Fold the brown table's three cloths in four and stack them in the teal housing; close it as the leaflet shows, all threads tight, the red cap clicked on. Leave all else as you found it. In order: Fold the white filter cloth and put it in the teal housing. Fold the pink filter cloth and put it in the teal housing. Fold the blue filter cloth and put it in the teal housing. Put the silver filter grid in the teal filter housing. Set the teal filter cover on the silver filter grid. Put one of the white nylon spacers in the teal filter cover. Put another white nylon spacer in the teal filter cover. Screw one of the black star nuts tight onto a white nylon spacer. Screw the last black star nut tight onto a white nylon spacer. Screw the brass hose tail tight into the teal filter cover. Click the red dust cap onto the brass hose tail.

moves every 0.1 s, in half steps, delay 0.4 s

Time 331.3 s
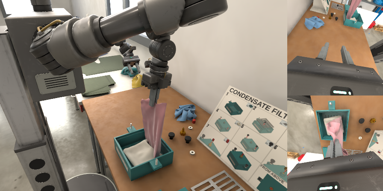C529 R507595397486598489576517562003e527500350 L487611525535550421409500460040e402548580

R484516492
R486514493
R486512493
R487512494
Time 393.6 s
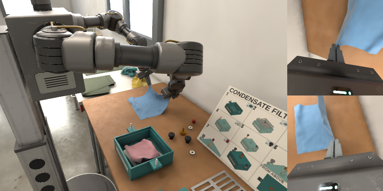C529 R536633480491579560589480540002e533544385 L510636531530594514414533462002e451535556

hold
R500498500
hold
L500500500
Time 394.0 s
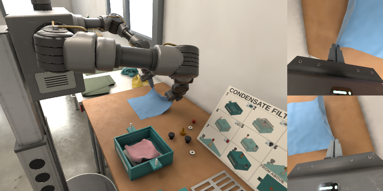C529 R541638482491579560589479540002e532548389 L515641533530594514414533462002e453539554

hold
R497496498 L497498498
R489490495 L491492496501500498500
R478484490 L483486493501500496500
R469478485 L476482489501500496500
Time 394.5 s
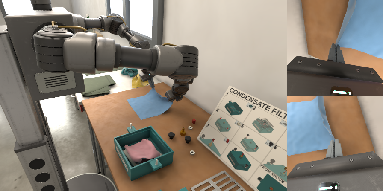C529 R541638482492579560589479540002e532548389 L515641533531594514414534462002e453540554

R463478483 L468484486501500496500
R460482481 L467486485501500496500
R458488480 L464492486502500497500
R458494480498500499500 L467496485502500497500
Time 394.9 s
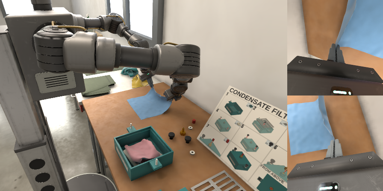C529 R538636481492579560589479540002e532547388 L513639532532594514414535462002e452539555

R457500481 L467500485502500497500e493500507
R456504480 L465502484e496498507
R456506480 L465506484501500496500e494502506
R457508481 L464508486
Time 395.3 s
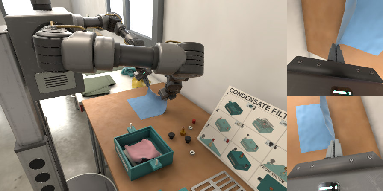C529 R531633477492579560589479539002e534544382 L506637529535593515415538463002e449538558

R458514480 L464512486502500497500
R458518480 L467514485502500497500
R460522481498500499500 L467518485502500497500
R462524485 L468518486
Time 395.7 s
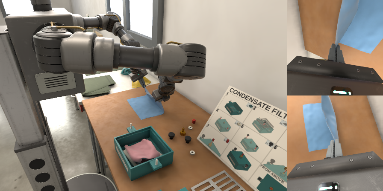C529 R522634473492580560589479540002e534544379 L499637526537591516416540463002e448538559

R462526485e497516501 L470520487502500497500
R464526486 L470520487
R465526484 L470522487501500496500
R465528484 L470522487501500496500
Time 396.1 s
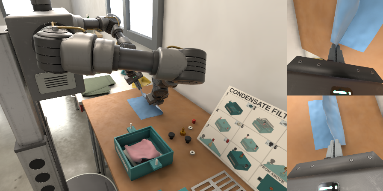C529 R514637469493580559589479540002e534547377 L492640523539591517417543464002e447541560

R466530482497502501500 L470526487
R467532485 L473526487502500497500
R470532487 L474528488e488542499
R474532488 L476526489e482544502
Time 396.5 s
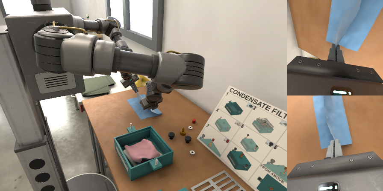C529 R507643466493580559589479540002e533551377 L486645520541590517418544464002e446545560

R479526488 L481522492501500498500
R482520491 L486516496
R489512495 L491510496
hold
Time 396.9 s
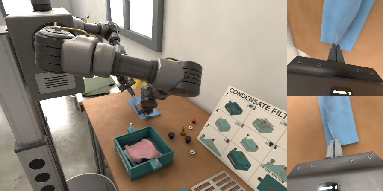C529 R500650463493581558590479539002e532559376 L480651518542589518419546464002e444554560

hold
hold
hold
R500500500500500500537 L500500500500500500538
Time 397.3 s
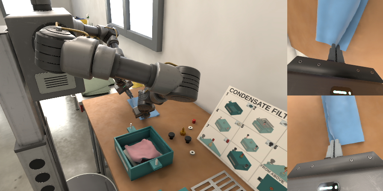C529 R498653462493581558590479539002e531561376 L478653517543588519419547464002e442557560

hold
hold
hold
hold
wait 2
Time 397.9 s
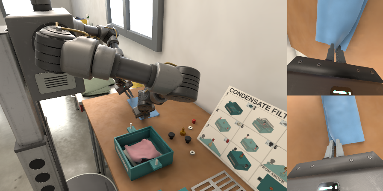C529 R498653462493581558590479539015e531562376 L478653517543588519419547465015e443557560

hold
R499488497 L497486498
R499476497500500500497 L494474498500500500497
R502466508497500501500 L500464500494500501500
R503466524495500504500 L508466506488502507492
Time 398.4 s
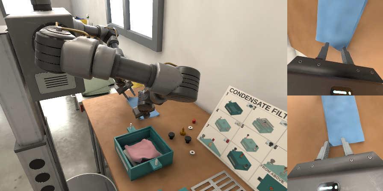C529 R498653462493581558590479539039e531562376 L478653517543588519419547464040e442557560

R506474542490500508496 L516474508481504511500
R511484553486500510491 L523484513475506512496
R511490560485500512500 L526492512472506513500
R512492558485500512496 L530494513472506513495
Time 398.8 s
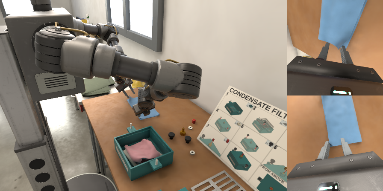C529 R498648463493581558590480539036e532559376 L478648517542589517419545464032e443554561

R512492558485500512500 L529496510472506513500
R513494557486502510494 L528498509474508514495
R511500560491502506500 L528500509476506511500
R508506560495500504495 L528504509479504510494
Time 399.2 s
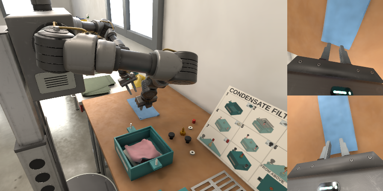C529 R500645475486586549591492541023e531552391 L483645519533594498413530460023e433548568

R508512560 L528510509480502508500e508502496
R508514560500500500496 L528512504481502507496
R508516560 L527514503484500506500
R508516560 L525516502485500505500
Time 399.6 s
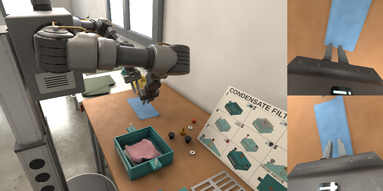C529 R502644485482588544592499540012e528550401 L488645521526595482410517460012e431547570

R506516557 L524516504485500505500
R505514551500500500493 L521514504487502506494
R505510539 L518510502489502505500
R504508527 L512508501493500503500
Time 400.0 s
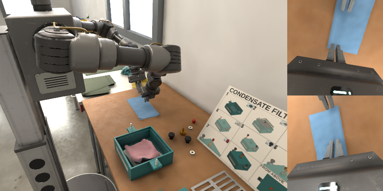C529 R503647497481588543591500541007e522553413 L494647522521593470409507459006e433548568

R501504513 L507504500
hold
L500498500500500500500
R500500500
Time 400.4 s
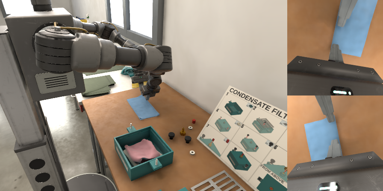C529 R504650507481588543591500541000e515556422 L498650523518591462409501459000e436551566

L500500500
hold
R500504500 L501504498
R502512501 L501512498
R502518501 L501520498
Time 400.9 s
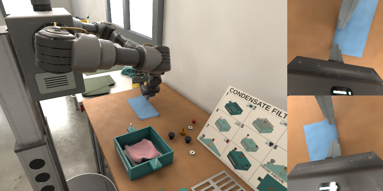C529 R505650508481588543591500541000e514557424 L498650523518591461409500459000e437552565

R503520499 L500524500
R503518499 L502518501
L500508500500502500500
R500502500
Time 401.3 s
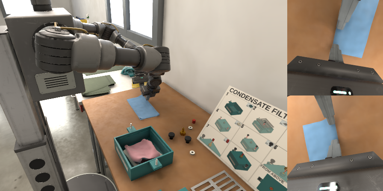C529 R505652508481588543591500541000e513558424 L499651523518591462409500459000e437553565

L500500500500500500500
hold
hold
L499502497
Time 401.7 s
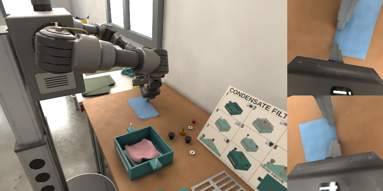C529 R505655508481588543591500541000e512560425 L499655523517591461409500460000e438555564

L501506496
L501508496
L502506497
L499508497
hold
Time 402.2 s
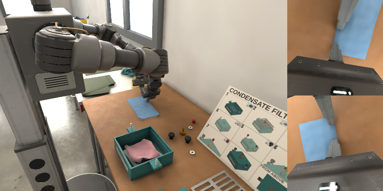C529 R505655508481588543591500541000e512560425 L499655522517591461409500460000e438555564

hold
hold
R500502500 L499508497
R500504500
hold
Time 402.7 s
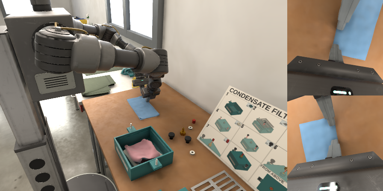C529 R505655508481588543591500541000e512560425 L499656522518591461409500460000e438556563

R504504493
R509502482
R513504473
R515504469
R514504468
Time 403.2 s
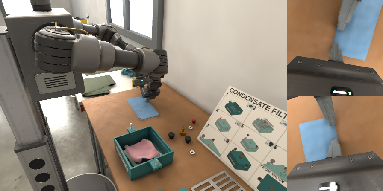C529 R505655508481588543591500541000e512560425 L499656522518591461409500459000e438556563

R515504467
R515504467 L498510499
R515504467
R516504465
